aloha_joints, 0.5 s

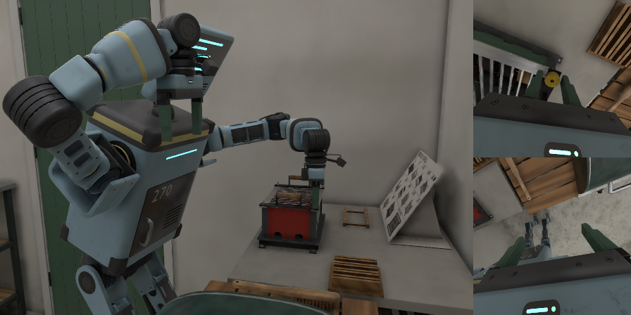R joints 158 54 -88 110 -47 116 -113, 325 -266 441, 0 0 -100, 0 -100 0, 110. L joints 123 44 -100 100 98 -87 72, 505 228 161, 0 0 -100, 29 -96 0, 36. Torso joints 450. Base. Camera 772 -968 532, -41 90 -18, 91 41 -2
[2.144, 0.770, -1.743, 1.748, 1.704, -1.516, 1.256, 0.33, 2.766, 0.943, -1.535, 1.918, -0.824, 2.018, -1.979, 1.00, 0.450, 0.000, 0.000, 0.000]

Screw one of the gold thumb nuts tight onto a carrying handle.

[2.168, 0.765, -1.778, 1.745, 1.723, -1.497, 2.363, 0.33, 2.765, 0.943, -1.535, 1.918, -0.824, 2.017, -1.979, 1.00, 0.450, 0.000, 0.000, 0.000]
